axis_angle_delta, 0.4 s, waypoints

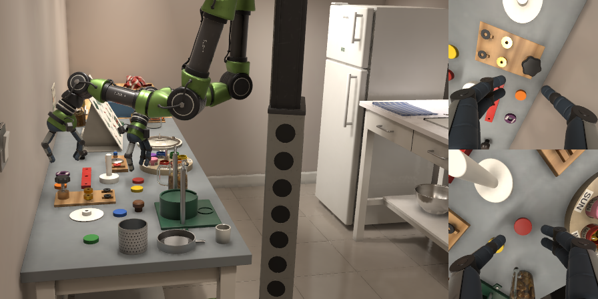R 395 27 67, 0 0 -100, -31 -95 0, 58, tips 0 -38 145, 12 37 147, -12 37 147. L 579 221 141, -1 -2 -100, 82 58 -2, 58, tips 0 39 145, 12 -36 147, -12 -37 147. Base. Camera -129 1826 665, 12 -95 -28, -99 -13 3

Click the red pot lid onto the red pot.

right position: -0.2 0.2 -3.4; rotation: -0.76 0.65 0.00 0.8; gripper: 4.8; thumb: 0.0 0.7 -0.1; index: 0.0 -0.6 -0.1; middle: 0.0 -0.6 0.0
left position: 0.0 0.0 0.0; gripper: 5.8; thumb: 0.0 0.0 0.0; index: 0.0 -0.1 0.0; middle: 0.0 0.0 0.0
base: 0.0 0.0 0.0
